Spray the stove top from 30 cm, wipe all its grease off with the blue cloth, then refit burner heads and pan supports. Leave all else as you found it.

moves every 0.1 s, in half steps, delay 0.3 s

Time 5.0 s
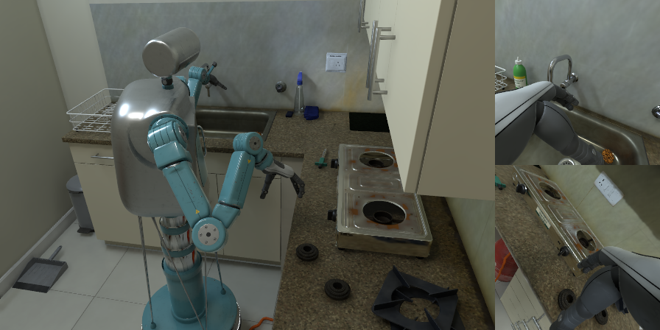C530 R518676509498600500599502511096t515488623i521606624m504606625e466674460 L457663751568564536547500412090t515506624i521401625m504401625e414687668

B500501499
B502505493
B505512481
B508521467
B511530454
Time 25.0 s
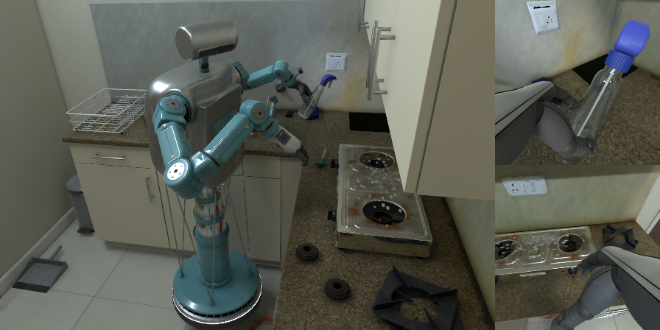C530 R529651532517577561574531441092t515493624i521601625m504600625e447645486 L569674705542581459454480413053t515488624i521421625m505420626e475660730

R463512445468480502500 L493526584508466482500
R463512447468480502500 L491524582508468482500
R463512445468480502500 L489526580506468482500
R463514445468480502500 L489528580506466482500
R463514445468482502500 L489528580506466482500e495534464
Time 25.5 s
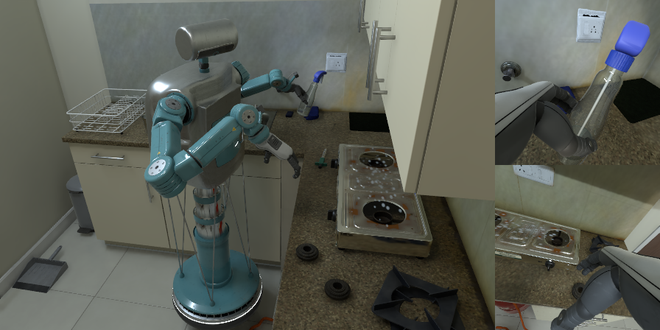C530 R519654516507592539584516448092t515493624i521601625m504600625e436640483 L569681730565573480480491403053t516488624i521421625m504420626e463668722

R463512447468482502500 L489528580506468482500e502532466
R463512445468480502500 L489526580506468482500e510534466
R471512456476484502500 L489526578506466482500e519538464
R486506478488492500500 L489526578508466482500e528536466
L491528580508468482500e536534467
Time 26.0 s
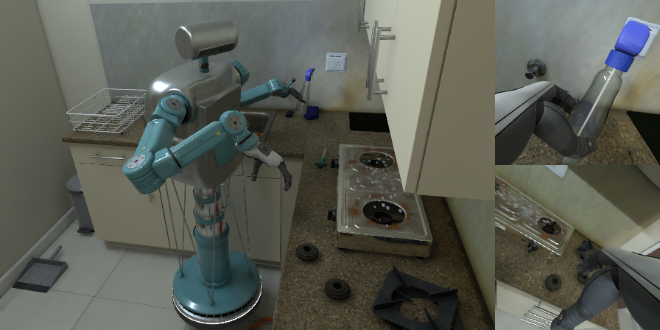C530 R508658499500600508593503462092t515493624i521601625m504600625e422635482 L566689754579561507510498401053t516488624i521421625m504420626e461677713

L493530582506470482500e544530473
L499532578504474486500e548520485
L505532570502484492500
L509532560502492496500
L509534548
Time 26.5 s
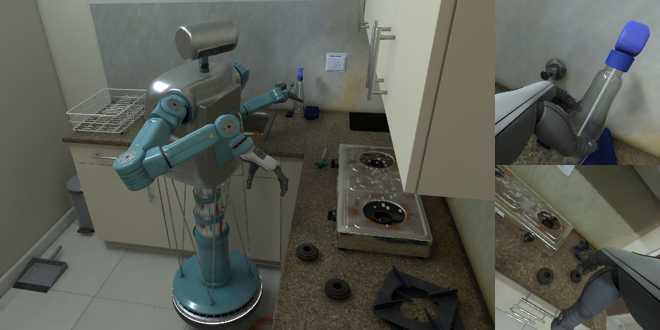C530 R506660495500600500595500468092t515493624i521601625m504600625e415633482 L563696776582547533538499407053t516488624i521421625m504420625e469686705

L508528534
L504524518
L502516506
hold
hold
